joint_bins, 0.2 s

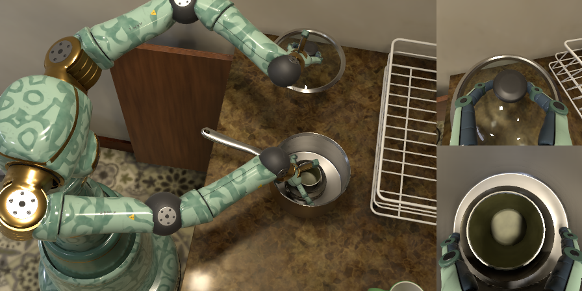R joints 78 -9 -66 38 50 -65 109, 572 95 924, 43 22 -87, 45 -89 0, 83, tips 0 -62 89, 0 61 89. L joints 117 38 -122 75 -120 93 16, 527 348 1075, 24 76 -60, 95 -30 0, 34, tips 0 24 96, 0 -21 96. Torso joints 378. Camera 503 -511 2308, -9 43 -90, 98 20 -1

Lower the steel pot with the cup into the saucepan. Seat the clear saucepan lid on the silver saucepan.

131 130 130 135 128 121 130 255 128 128 128 128 128 128 128 128 128 128 128 128 128 59 128 128 128 128 128 128 128
